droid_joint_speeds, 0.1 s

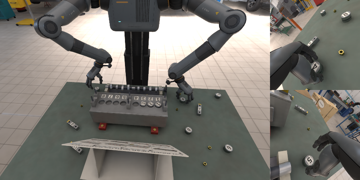R joints 66 45 -138 127 -164 87 -4, 213 -275 57, 0 1 -100, 71 -71 0, 60, tips 17 9 123, 27 85 125, 6 85 125, -13 40 67. L joints 55 64 -120 114 -162 75 -19, 275 341 19, 0 0 -100, -51 -86 0, 45, tips 17 -16 124, 26 -78 125, 6 -78 125, -13 -40 66. Torso joints 832. Base. Camera 917 85 704, -72 -8 -69, -9 100 -2

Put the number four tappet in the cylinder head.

[0.00, 0.00, 0.00, 0.00, 0.00, 0.00, 0.00, 0.37, 0.000, 0.000, 0.000, 0.000, 0.000, 0.000, 0.000, 0.000, 0.000, 0.000, 0.000, 0.000, 0.00, 0.00, 0.00, 0.00, 0.00, 0.00, 0.00, 0.62, 0.000, 0.056, 0.000, 0.009, -0.064, 0.003, 0.000, -0.071, 0.001, 0.000, 0.000, 0.000, 0.000, 0.000, 0.000, 0.00]
